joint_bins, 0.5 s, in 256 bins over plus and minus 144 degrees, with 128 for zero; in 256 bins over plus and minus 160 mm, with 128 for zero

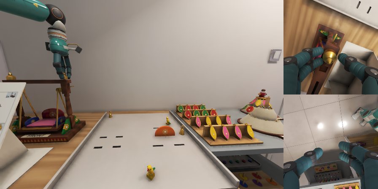R joints 4 146 -4 104 -35 71 56, 363 -407 328, 1 1 -100, -65 76 0, 29, tips 0 -24 145, 12 23 146, -12 23 147. L joints 93 132 -85 98 -71 93 -126, 224 625 285, 0 0 -100, -38 -93 0, 27, tips 0 22 145, 12 -22 146, -12 -22 147. Torso joints 478. Base. Head 46 11. Camera 173 67 286, 68 70 -20, 72 -70 0

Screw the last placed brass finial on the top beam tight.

128 128 128 128 128 128 128 60 128 128 128 128 128 128 128 128 128 124 128 131 127 130 127 161 61 128 128 128 128 128 128 128 128 128 128 128 128 128 128 128
